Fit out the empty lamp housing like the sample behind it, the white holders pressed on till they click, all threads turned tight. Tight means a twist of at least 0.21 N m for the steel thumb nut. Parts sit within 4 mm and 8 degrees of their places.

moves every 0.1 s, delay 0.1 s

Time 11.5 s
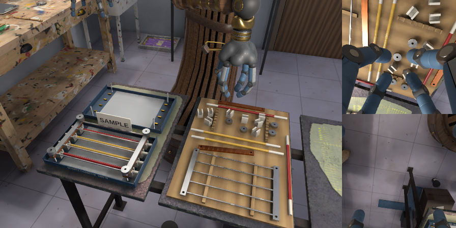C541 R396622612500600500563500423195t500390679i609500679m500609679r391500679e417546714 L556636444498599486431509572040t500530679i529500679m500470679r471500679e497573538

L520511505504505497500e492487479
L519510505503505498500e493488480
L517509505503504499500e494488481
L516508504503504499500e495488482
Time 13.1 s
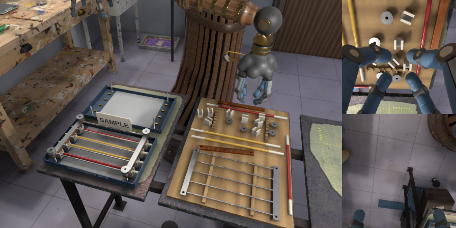C541 R396622612500600500563500423195t500390679i609500679m500609679r391500679e417546714 L575647451500600500449500586040t500530679i529500679m500470679r471500679e493558510

hold
hold
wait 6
Re497501499 Le499502499
Re496504499 Le499504499
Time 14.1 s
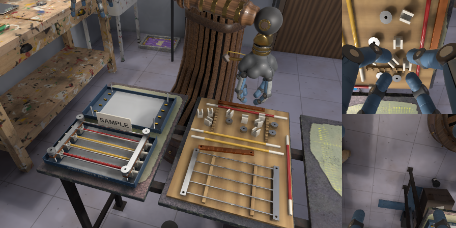C541 R396622612500600500563500423195t500390679i609500679m500609679r391500679e417546714 L575647451500600500450500586040t500530679i529500679m500470679r471500679e492557510

R501498500e496506499 L501499500e498506498
Re496508499 Le497508498
Re495510499 Le497510498
Re495511499 Le496511497
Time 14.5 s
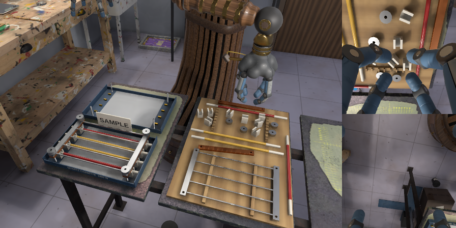C541 R396622612500600500563500423195t500390679i609500679m500609679r391500679e416548714 L575647451500600500450500586040t500530679i529500679m500470679r471500679e492560510

Re494513499 Le496512497
Re494514499 Le496514497
Re493514499 Le496514497
Re493513498 Le496514496
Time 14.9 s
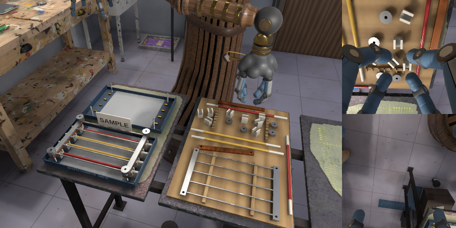C541 R396622612500600500563500423195t500390679i609500679m500609679r391500679e414553715 L575647451500600500450501586040t500530679i529500679m500470679r471500679e490565509

Re493513498 Le497514496
Re494513498 Le497513496
Re494512498 Le497512496
Re494511498 Le498512496
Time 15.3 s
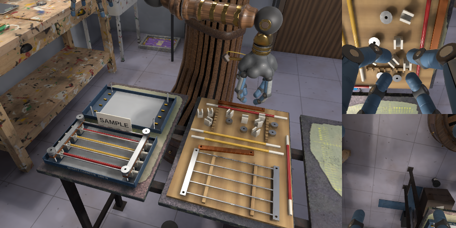C541 R396622612500600500563500423195t500390679i609500679m500609679r391500679e411560715 L575647451500600499450501586040t500530679i529500679m500470679r471500679e488573507

Re494510497 L501501499e498510497
R501500500e495508497 Le499508497
Re496506498 Le499506498
hold
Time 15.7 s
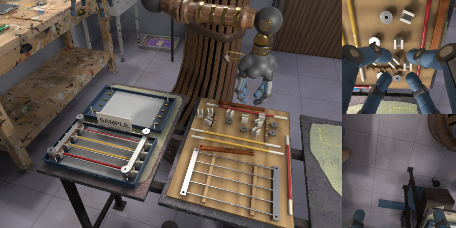C541 R396622612500600500563500423195t500390679i609500679m500609679r391500679e410563715 L575647450500600500450500586040t500530679i529500679m500470679r471500679e487576506

R502500500
hold
hold
hold
L501503500
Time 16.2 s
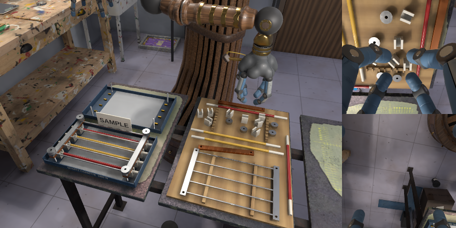C541 R396622612500600500563500423195t500390679i609500679m500609679r391500679e410564715 L575647450500600500450500586040t500530679i529500679m500470679r471500679e487577506

L501507500
L501512500500501500500
L500517500
L500523500
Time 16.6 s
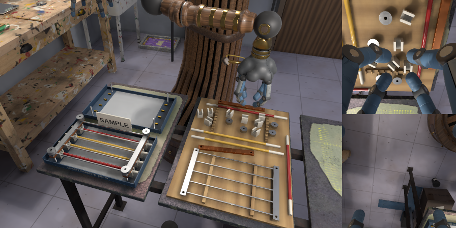C541 R396622612500600500563500423195t500390679i609500679m500609679r391500679e410564715 L575651450500600500450500587040t500530679i529500679m500470679r471500679e488578506

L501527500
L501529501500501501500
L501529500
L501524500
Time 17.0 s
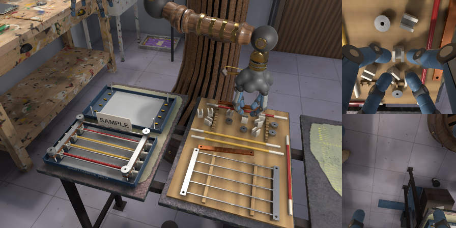C541 R396622612500600500563500423195t500390679i609500679m500609679r391500679e410564715 L575665450500600500451500587040t500530679i529500679m500470679r471500679e491583509

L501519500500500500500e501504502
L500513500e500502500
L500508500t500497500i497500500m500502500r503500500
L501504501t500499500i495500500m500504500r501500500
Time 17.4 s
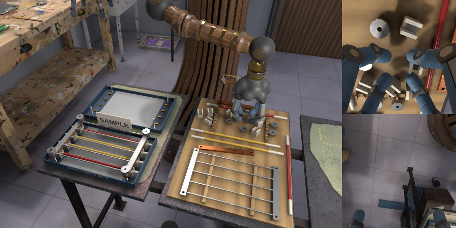C541 R396622612500600500563500423195t500390679i609500679m500609679r391500679e409564715 L575671450500600500451500587040t500530679i529500679m500470679r470500679e491585509

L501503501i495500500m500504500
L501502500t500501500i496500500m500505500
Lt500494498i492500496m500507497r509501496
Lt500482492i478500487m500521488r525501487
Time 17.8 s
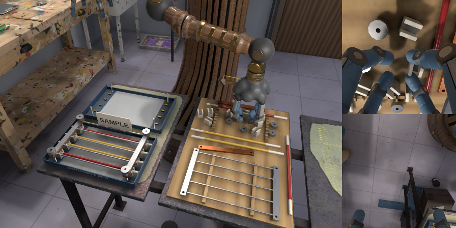C541 R396622612500600500563500423195t500390679i609500679m500609679r391500679e409564715 L575672451500600500451500587035t500529679i524500679m500475679r471499679e492585510

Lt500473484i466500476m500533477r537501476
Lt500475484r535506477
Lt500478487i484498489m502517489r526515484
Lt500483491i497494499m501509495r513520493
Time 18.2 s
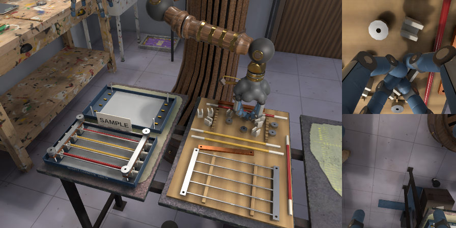C541 R396622612500600500563500423195t500390679i609500679m500609679r391500679e409564715 L575672450500600500451500587006t500518674i498506662m502493668r489490670e492585510

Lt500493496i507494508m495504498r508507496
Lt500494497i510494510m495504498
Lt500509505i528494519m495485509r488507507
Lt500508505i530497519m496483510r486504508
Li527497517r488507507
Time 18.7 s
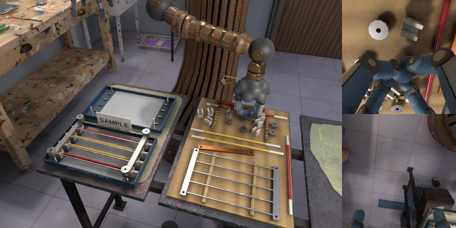C541 R396622612500600500563500423195t500390679i609500679m500609679r391500679e409564715 L575672450500600500451500587007t500518675i496505662m505491671r488493672e492585510

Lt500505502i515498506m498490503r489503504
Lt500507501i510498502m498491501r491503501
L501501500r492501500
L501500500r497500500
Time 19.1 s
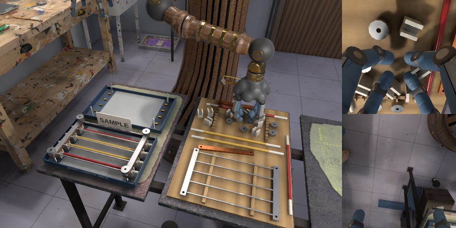C541 R396622612500600500563500423195t500390679i609500679m500609679r391500679e409564715 L575672450500600500451500587033t500527679i526501679m500474678r473500679e492585510

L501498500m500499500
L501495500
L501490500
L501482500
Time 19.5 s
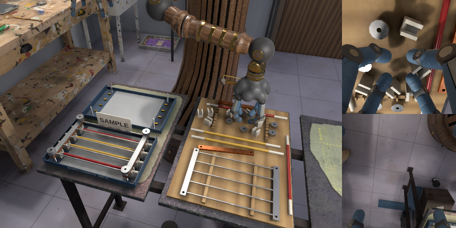C541 R396622612500600500563500423195t500390679i609500679m500609679r391500679e409564715 L574671450500600500451500587040t500530679i530500679m500470679r470500679e491585510

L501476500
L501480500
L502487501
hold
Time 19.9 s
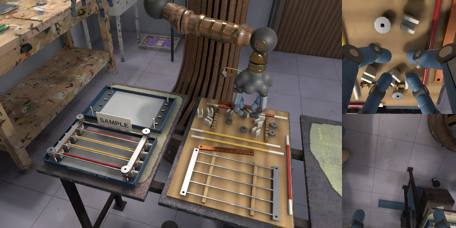C541 R396622612500600500563500423195t500390679i609500679m500609679r391500679e409564715 L574662450500600500451500587040t500530679i530500679m500470679r470500679e490582509

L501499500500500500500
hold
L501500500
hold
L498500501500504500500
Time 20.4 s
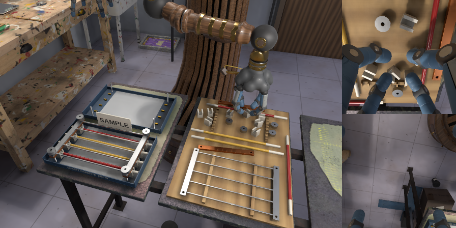C541 R396622612500600500563500423195t500390679i609500679m500609679r391500679e409564715 L574661451500600500451500587040t500530679i530500679m500470679r470500679e489582509

L493500503500509500500
L485499505500517500500e493505519
L478500507500525500500e492508528
L469500510500534500500e492513540
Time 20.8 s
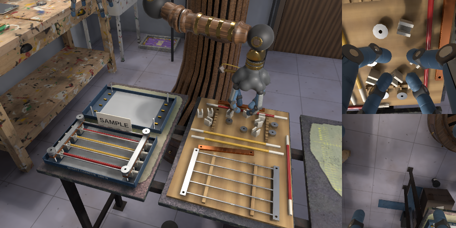C541 R396622612500600500563500423195t500390679i609500679m500609679r391500679e409564715 L569661452500600500469500595040t500530679i530500679m500470679r470500679e487585517

L462500513500540500500e494516549
L460500514500543500500e497517551
L460500513501543501500
L467500511501537501500
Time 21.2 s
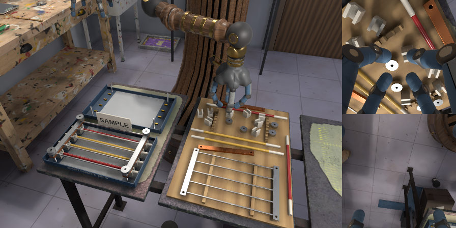C541 R396622612500600500563500423195t500390679i609500679m500609679r391500679e409564715 L555661457501600500521500598040t500530679i530500679m500470679r470500679e485590534

L475501508500529501500
L483501505500520501500
L490500503501512501500
L496500501501505501500
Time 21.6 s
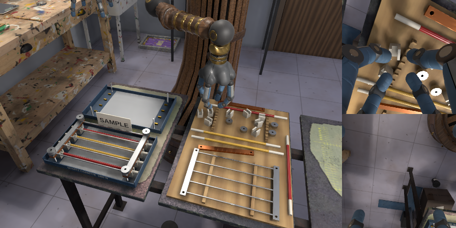C541 R396622612500600500563500423195t500390679i609500679m500609679r391500679e409564714 L542661460501600499562500578040t500530679i530500679m500470679r470500679e488596549

hold
L501500500
hold
hold
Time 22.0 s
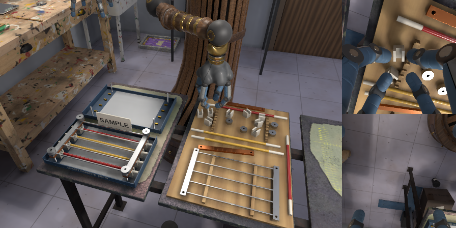C541 R396622612500600500563500423195t500390679i609500679m500609679r391500679e409564714 L541661461500600500566500575040t500530679i530500679m500470679r470500679e488597549

L502503500
L501506500
L501511500
L501515500499499500500
L502516500e500500502
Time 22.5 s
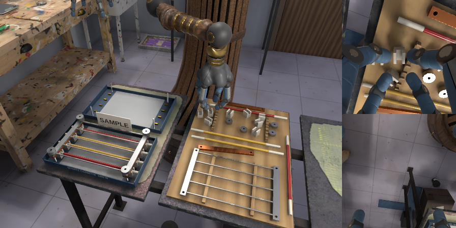C541 R396622612500600500563500423195t500390679i609500679m500609679r391500679e409564714 L541664461500600500566500575040t500530679i530500679m500470679r470500679e488597550

L501516500500500500500
L501512500
L501508500t500496500i497500500m500502500r503500500
L501504500t500494500i495500500m500505500r506500500
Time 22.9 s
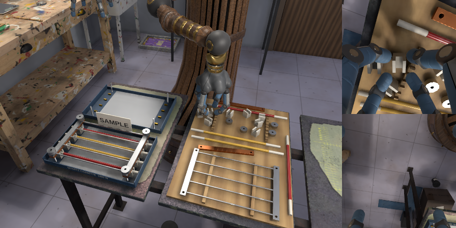C541 R396622612500600500563500423195t500390679i609500679m500609679r391500679e409564714 L541670461500600500565500576040t500530679i530500679m500470679r470500679e489598550

L501502500i495500500
L501501500t500499500i499500500m500502500r502500500
Lt500495497i493500497m500506497r508501496
Lt500491495i488500494m500512494r513500493
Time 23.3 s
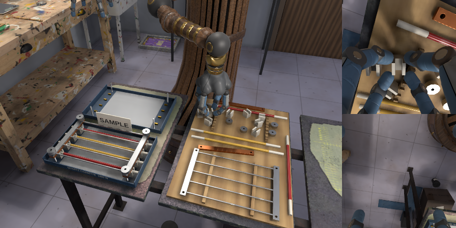C541 R396622612500600500563500423195t500390679i609500679m500609679r391500679e409564714 L541671461500600500565500576031t500525679i526500679m500474679r474499680e489598551

Lt500490495i486500493m500514493r516501492
Lt500488494i483500491m500517491r517501491
L502496500t500487494i482500491m500518491r518501491
L502490500t500488494
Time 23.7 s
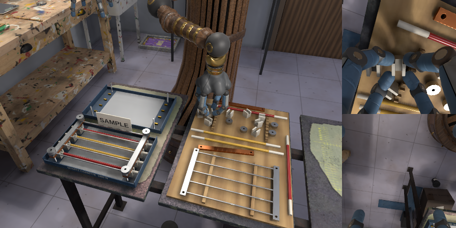C541 R396622612500600500563500423195t500390679i609500679m500609679r391500679e409564714 L541671461500600500565500576027t500522678i523500678m500476678r477499678e489598551

L501483500
L500477500t500489494i484500491m500516491r516501491
L496474500500498500500i484500492m500515492r516501492
L491475500500496500500t500490495i485500492r515501493e487487498
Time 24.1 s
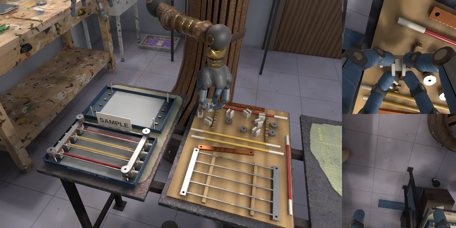C541 R396622612500600500563500423195t500390679i609500679m500609679r391500679e409564714 L541663461500600500565500576027t500522678i523500678m500476678r477499678e488597550

L482481501500496500500
L472488501500495500500
L461494502501493500500i486500493m501514493r514500493
L454498502501491500500t500491495
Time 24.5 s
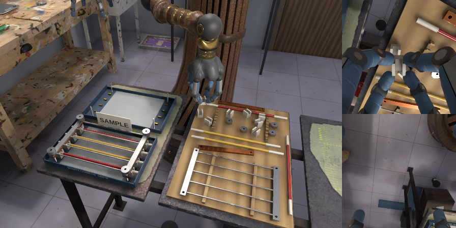C541 R396622612500600500563500423195t500390679i609500679m500609679r391500679e409564714 L528656461500600500557500582027t500523678i523500678m500476678r477500678e480589553

L450500503500489500500i487500493m501513493
L450500503500487500500r513501493
L451500503500486501500e480473513
L451500502500484501500t500490495i485500493m500514493r514500493e481472510
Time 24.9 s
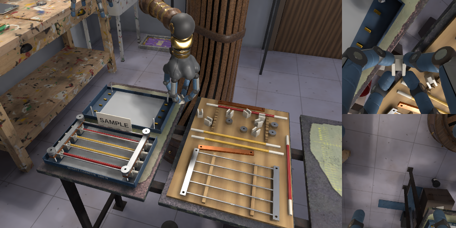C541 R396622612500600500563500423195t500390679i609500679m500609679r391500679e409564714 L508656462501600500543500590027t500523678i523500678m500476678r477499678e474581559

L451499502500482500500t500489494i484500491m500515492r515500492e483473510
L451499502500481500500m500516492e485474509
L451499503500480501500e487475507
L450499503500480501500r516501492e489478506
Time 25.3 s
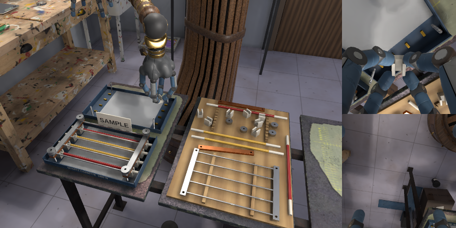C541 R396622612500600500563500423195t500390679i609500679m500609679r391500679e409564714 L486656463500600500517500599027t500523678i523500678m500476678r477499678e467570563

L450500502500481500500t500488494i483500491m500517491r517501491e490479504
L451500502500481500500e491480502
L451499503499481501500e492482500
L451499503499482501500e493485499
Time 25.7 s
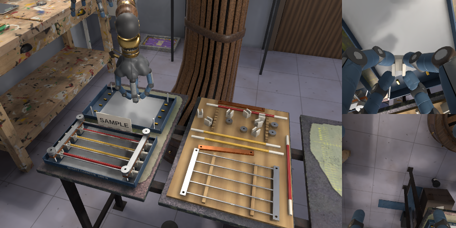C541 R396622612500600500563500423195t500390679i609500679m500609679r391500679e409564714 L464656464501600500487500599027t500523678i523500678m500476678r477499678e462560564

L451499503500485500500e495489496
L451499503500487500500e496490493
L451499502500488501500e496490490
L453499502500490501500e497493489
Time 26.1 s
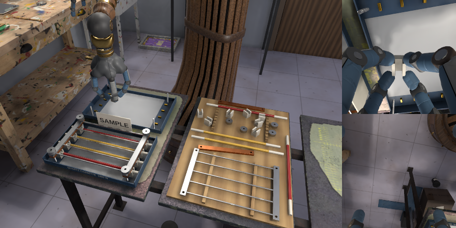C541 R396622612500600500563500423195t500390679i609500679m500609679r391500679e409564714 L441656465501600500465500594027t500523678i523500678m500476677r477500678e459554563

L459499502500492501500m501516492r516500492e498496488
L467499502499494501500e499497490
L479499501499496501500
L488499501500497501500
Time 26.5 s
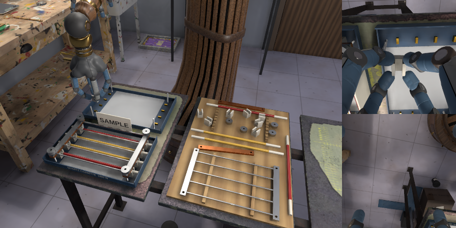C541 R396622612500600500563500423195t500390679i609500679m500609679r391500679e409564714 L424656466501600500455501589027t500522678i523500678m500476678r477499678e458552559

L495500500500498501500t500491495i486499493m500514493r513501493
L499500500500499502500t500493497i489499495m500511495r510501495
hold
hold
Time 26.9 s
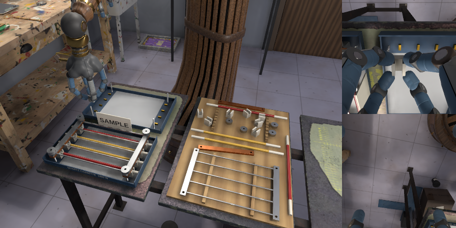C541 R396622612500600500563500423195t500390679i609500679m500609679r391500679e409564714 L421656466500600500452500588027t500523678i523500678m500476678r476500678e458552557

hold
L502499500
L502500500i490500495m501510496r509500496
L502502501t500493497m501509496
L502506501
L501510502t500494497i491500496r508500496
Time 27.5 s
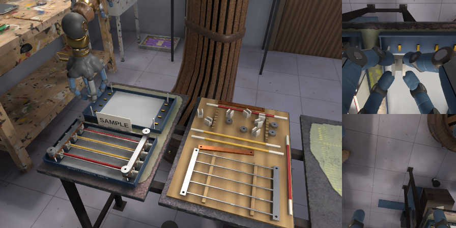C541 R396622612500600500563500423195t500390679i609500679m500609679r391500679e409564714 L422657466500600500453500588028t500523678i524500678m500476678r476499678e458552558

L501514501
L501518500500500500500i492500496m500508496r507500497
L502519500
L502517500t500495497
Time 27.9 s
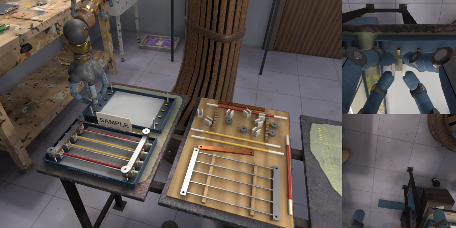C541 R396622612500600500563500423195t500390679i609500679m500609679r391500679e409564714 L421663466500600500453500588028t500523678i524500678m500475678r476499678e460556556

L502511500
L502507500e500502493
L501505500t500493497i491499496m501509496r509500496
L501504500i489499495m501511495r510500495
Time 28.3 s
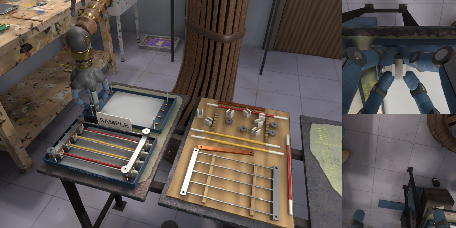C541 R396622612500600500563500423195t500390679i609500679m500609679r391500679e409564714 L422669466500600500453500588028t500523678i524500678m500475678r476499679e461558555

L502505500t500492497
L501505500i489500495
L501507500
L502511500t500492496i488500494m500512494r510501495
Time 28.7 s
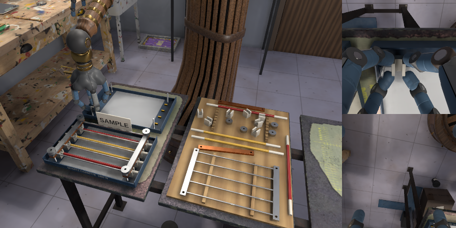C541 R396622612500600500563500423195t500390679i609500679m500609679r391500679e409564714 L421671466500600500453500588027t500522678i524500678m500475678r477499678e461559554

L502511500r511501495
L502508500i487500494
L502504500t500491495m500513494r514501493
L502499500i486500493m500514493r515501492
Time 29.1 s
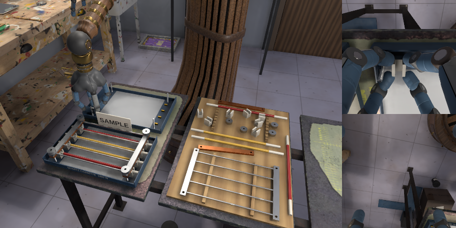C541 R396622612500600500563500423195t500390679i609500679m500609679r391500679e409564714 L421672466500600500453500588027t500522678i523500678m500476677r477499678e462560553

L502497500t500490495
Li484500492m500516493r516501492
Lt500489494m500516492r517500491
hold
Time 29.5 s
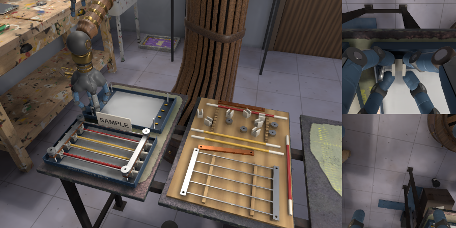C541 R396623612500600500563500423195t500390679i609500679m500609679r391500679e409564714 L422672466500600500453500588027t500523678i523500678m500476678r477500678e462560554

Lr516500492
Lt500494497i492500496m500508496r508500496
L501499500t500500501i499500500m500501500r500501500
Lt500501500i501500500m500499500r499500500
L502498500t500502500i502500500m500499500r499500500
L502496500t500502499i502500499m500498499r498500499
L501493500t500502499i502500499m500498499r498500499
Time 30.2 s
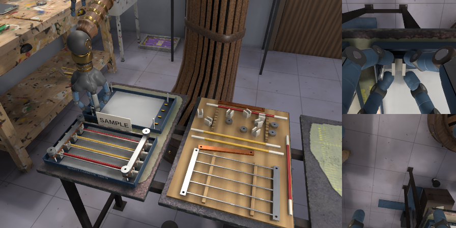C541 R396622612500600500563500423195t500390679i609500679m500609679r391500679e409564714 L422672466500600500453500588031t500525679i526500679m500474678r475500679e462560554

L501486500t500503500i503500500m500497500r497500500
L501479501m500498501r497500501
L501474501t500503501m500498501e494486504
L502473500i502500501r498500501e494484503
